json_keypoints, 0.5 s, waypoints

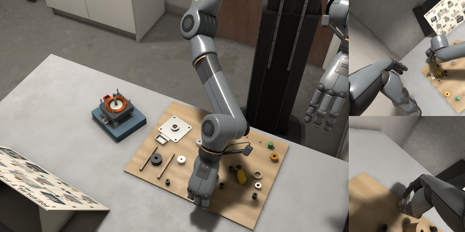R 681 -189 38, -1 0 -100, 97 -24 -1, 9, tips 17 28 124, 25 64 125, 6 44 75, -13 40 67. L 522 61 316, 0 0 -100, -93 36 0, 96, tips 17 13 122, 29 -106 123, 6 -107 125, -18 -107 121. Base. Camera 1204 -129 1038, -62 -16 -77, -22 98 -3
{"right": {"points": [681.5, -188.8, 158.1, 666.6, -185.0, 38.2, 694.9, -192.1, 38.0], "thumb": [16.9, 28.1, 123.8], "index": [25.0, 64.0, 125.4], "middle": [5.6, 43.5, 74.5], "ring": [-13.1, 40.5, 66.7]}, "left": {"points": [521.8, 61.1, 436.3, 467.9, 82.2, 316.3, 576.0, 39.9, 316.4], "thumb": [16.9, 12.6, 122.0], "index": [29.1, -106.0, 123.5], "middle": [5.6, -106.9, 124.6], "ring": [-18.0, -107.0, 121.0]}, "base": [0.0, 0.0, 0.000]}

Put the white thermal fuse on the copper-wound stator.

{"right": {"points": [681.5, -188.8, 158.2, 671.0, -186.0, 38.3, 690.7, -190.9, 38.2], "thumb": [17.7, 38.3, 122.2], "index": [24.5, 51.9, 123.1], "middle": [5.6, 44.2, 73.9], "ring": [-13.2, 40.2, 66.4]}, "left": {"points": [521.8, 61.4, 436.3, 468.0, 82.3, 316.1, 576.1, 40.1, 316.4]}, "base": [-0.1, 0.0, 0.000]}
